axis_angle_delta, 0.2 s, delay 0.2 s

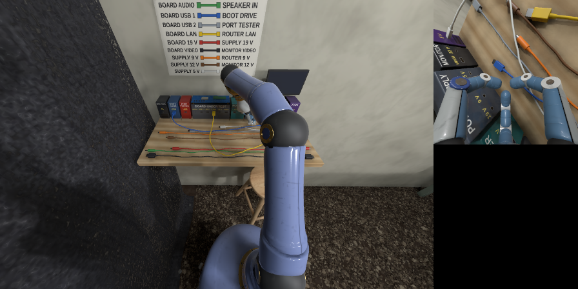R 608 -35 45, 12 -54 -83, -18 81 -55, 17, tips 0 -16 133, 14 8 133, -15 8 133. Base. Head 0 44. Camera 22 151 440, 72 0 -69, 0 -100 0

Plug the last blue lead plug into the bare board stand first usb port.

position: 0.3 -1.4 -1.3; rotation: 0.98 0.19 0.00 2.8; gripper: 1.8; thumb: 0.0 0.0 0.0; index: 0.0 0.0 0.0; middle: 0.0 0.0 0.0
base: 0.0 0.0 0.0
